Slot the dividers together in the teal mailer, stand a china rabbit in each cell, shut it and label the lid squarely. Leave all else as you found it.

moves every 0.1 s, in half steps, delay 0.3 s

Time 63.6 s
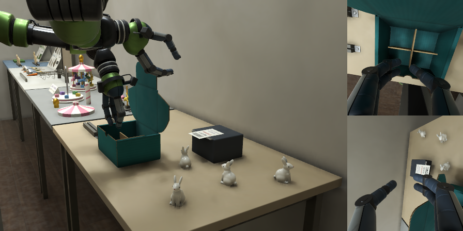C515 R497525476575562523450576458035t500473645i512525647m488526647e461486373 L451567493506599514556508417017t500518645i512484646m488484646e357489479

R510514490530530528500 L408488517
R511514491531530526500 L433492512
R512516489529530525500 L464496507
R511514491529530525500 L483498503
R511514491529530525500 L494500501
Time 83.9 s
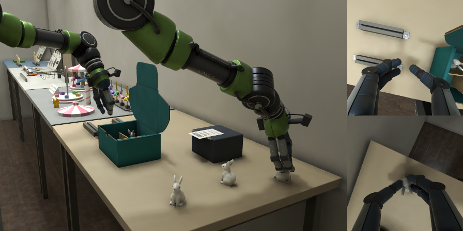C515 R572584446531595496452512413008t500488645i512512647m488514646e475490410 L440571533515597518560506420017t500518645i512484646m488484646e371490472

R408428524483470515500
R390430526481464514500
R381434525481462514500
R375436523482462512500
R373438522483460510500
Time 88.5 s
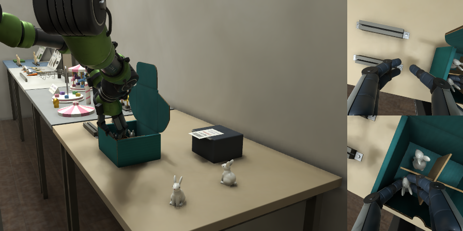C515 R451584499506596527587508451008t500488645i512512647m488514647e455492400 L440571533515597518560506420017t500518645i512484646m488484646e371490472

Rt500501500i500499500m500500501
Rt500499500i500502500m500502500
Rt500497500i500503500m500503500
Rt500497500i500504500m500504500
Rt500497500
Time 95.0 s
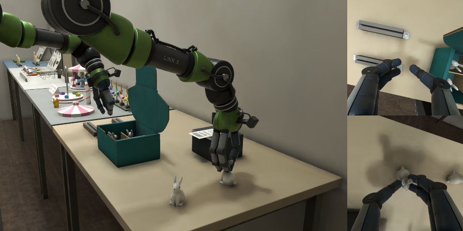C515 R533585444497597477433481429011t500484646i512513646m488513647e455492403 L440571533515597518560506420017t500518645i512484646m488484646e371490472

R498492499t500506498i500498499m500497499
R498478499i500499499
R490458500500494500500i500497498
R474438499498486499500t500505498i500496498m500496499
R448426501498474499500i500495498
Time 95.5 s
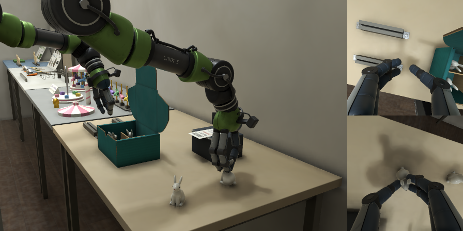C515 R533584444497597477433481429009t500485645i512511647m488512646e455492403 L440571533515597518560506420017t500518645i512484646m488484646e371490472

R418424502497464501500t500506498
R395430505497458501500i500495498m500495498
R382438509497454501500t500507498i500494498m500494498
R378446511497454501500t500508497
R378454515499454502500
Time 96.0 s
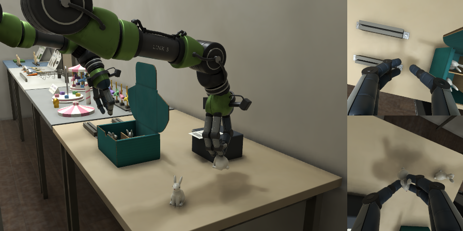C515 R524572445501597476444481419008t500486645i512511646m488512646e444491395 L440571533515597518560506420017t500518645i512484646m488484646e371490472

R379460521499454502500i500493498m500494498
R379466528501454503500i500493497
R383470536501454503500
R386474543502454504500
R392480552501454506500
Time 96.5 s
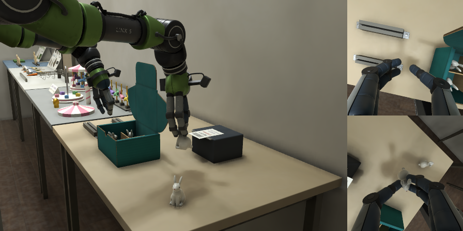C515 R499561448510597476474479406007t500487645i512510646m488511646e436486377 L440571533515597518560506420017t500518645i512484646m488484646e371490472

R398484561501454506500
R403492574501454506500
R408498585503454507500
R416508593503454507500
R427518598503456507500
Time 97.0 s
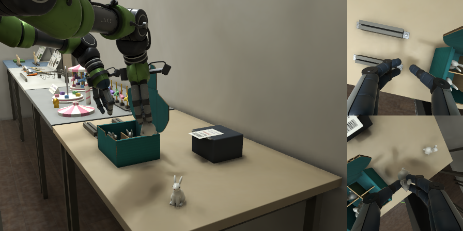C515 R477556458516597480507479402007t500486645i512510646m488511646e448485370 L440571533515597519560506420017t500518645i512484646m488484646e371490472

R444526588503462507500
R463532567501470506500
R480528540501480506500
R492518519
Rt500506498i500495498
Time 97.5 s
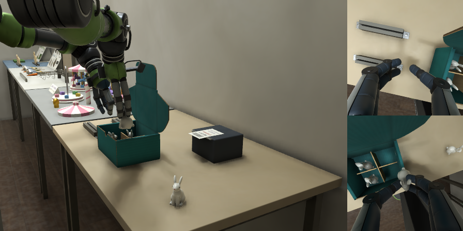C515 R462559477517598487537481409007t500486645i512510646m488511646e455490384 L440571533515597518560506420017t500518645i512484646m488484646e371490472

R498502499t500504498i500496498m500495498
hold
hold
Ri500496499
R498502499
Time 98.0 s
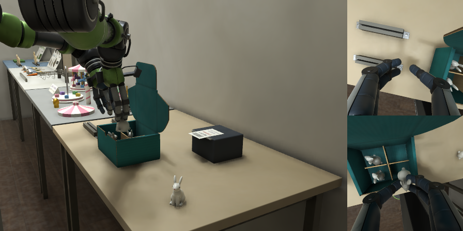C515 R460562481516598488543482412007t500486645i512510646m488511646e455490387 L440571533515597518560506420017t500518645i512484646m488484646e371490472

R499520502503498502500
R501542503507498505500
R499562504508498506500
R501572503507498505500
R499574502
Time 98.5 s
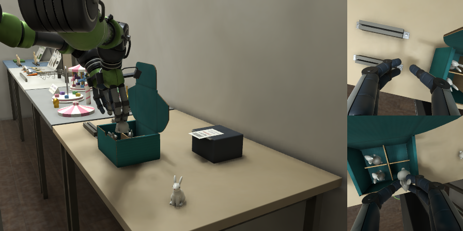C515 R460565481515598489544484412008t500486645i512510646m488511646e455490387 L440571533515597518560506420017t500518645i512484646m488484646e371490472

R500570500t500506498
R498556499t500507498i500495498m500495498
R499542497t500508498i500494498m500494498
R498528499
R500522500t500505498i500496498m500496498
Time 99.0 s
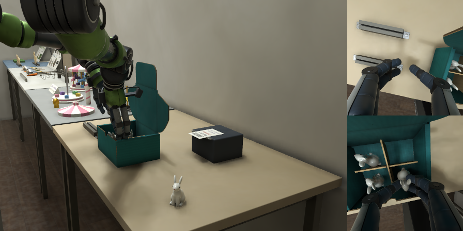C515 R460580482513599492545487412007t500486645i512510646m488511646e455491390 L440571533515597518560506420017t500518645i512484646m488484646e371490472

Rt500504498
hold
hold
R498500499
hold
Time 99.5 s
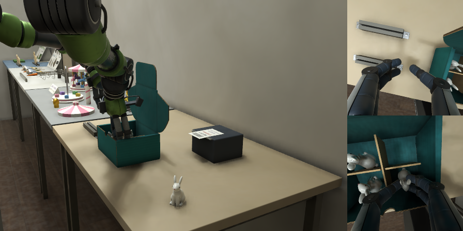C515 R460584482513599492545487412007t500486645i512510646m488511646e455491392 L440571533515597518560506420017t500518645i512484646m488484646e371490472

hold
Rt500502499i500498499m500498499
Rt500499500i500500501m500499500
Rt500498500i500502500m500502500
Rt500497500i500503500m500503500
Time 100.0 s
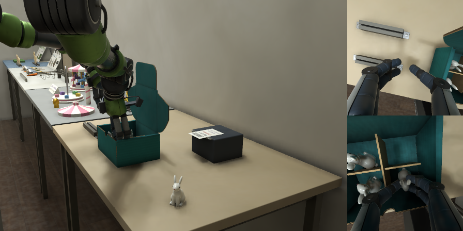C515 R460584482513599492545487412008t500486645i512510646m488511646e455491392 L440571533515597518560506420017t500518645i512484646m488484646e371490472

hold
hold
R498496499t500497500i500502500m500502500
R498488499i500502500m500502500
R498480499t500497500i500506500m500505500
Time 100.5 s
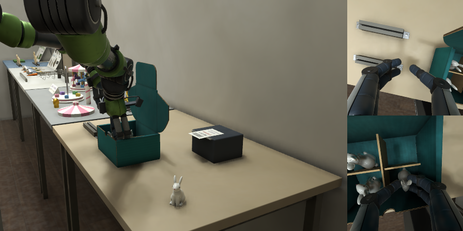C515 R460584482513599492545487412013t500483645i512513646m488514646e455491392 L440571533515597518560506420017t500518645i512484646m488484646e371490472

R501476498
R501468498i500505501m500504501
R501454498
R500436493501498498500
R501422484501492498500i500501500m500501500
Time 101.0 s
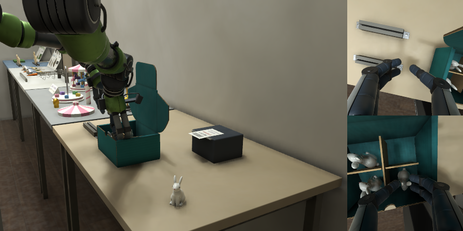C515 R460581481513599492545487412022t500479645i512519646m488519646e455491390 L440571533515597518560506420017t500518645i512484646m488484646e371490472

R504424473502488497500t500499501
R504440466502486497500
R504462469499488497500
R503482478
R501492491500496500500
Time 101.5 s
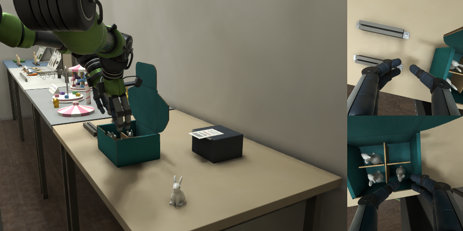C515 R461567478515599495550488414024t500478646i512520647m488520646e454489383 L440571533515597518560506420017t500518645i512484646m488484646e371490472

hold
hold
hold
B499500499
B492504493
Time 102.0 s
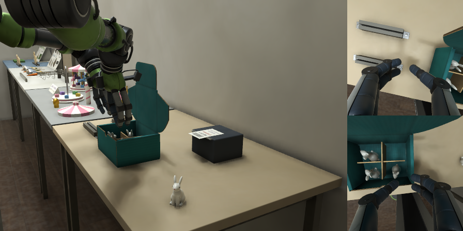C515 R461564476515599495553487416025t500478646i512520647m488520646e453489380 L440571533515597518560506420017t500518645i512484646m488484646e371490472

B480511481
B466519468
R489496495499500497500 B456524458
B450527454
B451526455
B457523460
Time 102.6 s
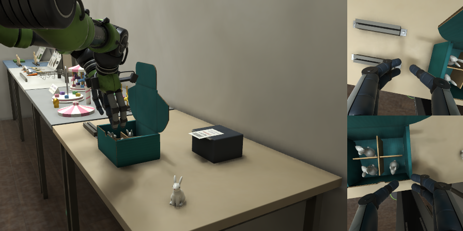C515 R455565469514599494547488413025t500478646i512520647m488520646e435489372 L437571528515597517554506416017t500518645i512484646m488484646e360490470

B469517469
B483510482
hold
hold
hold
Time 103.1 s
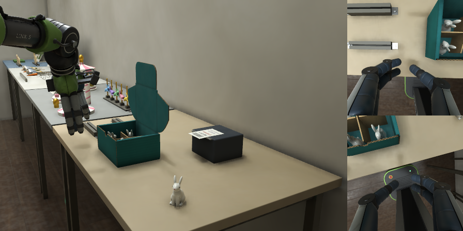C515 R432564456515598492534487407025t500478646i512520647m488520646e406489365 L424570517519597515542506409017t500518645i512484646m488484646e344490472

hold
hold
hold
hold
R501500503
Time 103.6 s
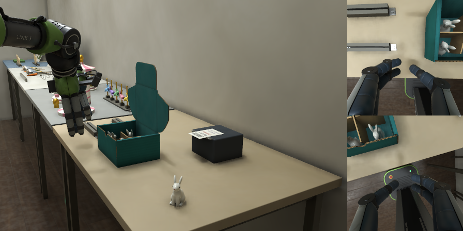C515 R435565456514599491534487407025t500478646i512520647m488520646e406489364 L426571517518597515542506409017t500518645i512484646m488484646e345490471

hold
hold
hold
hold
hold
